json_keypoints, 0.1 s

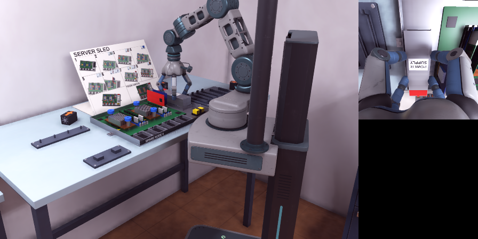R 373 -301 59, 1 0 -100, 94 35 1, 75, tips 0 -46 156, 48 0 157, 0 47 157, -47 0 157. Base. Camera -149 1161 584, 30 -87 -39, -95 -32 0
{"arm": {"points": [372.1, -300.7, 179.2, 328.5, -317.2, 58.9, 417.2, -284.3, 59.5], "thumb": [0.0, -46.3, 156.4], "index": [47.7, 0.0, 157.1], "middle": [0.0, 47.3, 157.2], "ring": [-46.6, 0.0, 157.0]}, "base": [0.0, 0.0, 0.000]}

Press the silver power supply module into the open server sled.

{"arm": {"points": [371.9, -300.7, 176.1, 335.6, -314.7, 55.8, 410.2, -287.0, 56.4], "thumb": [0.0, -24.2, 150.3], "index": [10.9, 0.0, 143.6], "middle": [1.0, 11.4, 143.3], "ring": [-10.9, 0.0, 143.5]}}
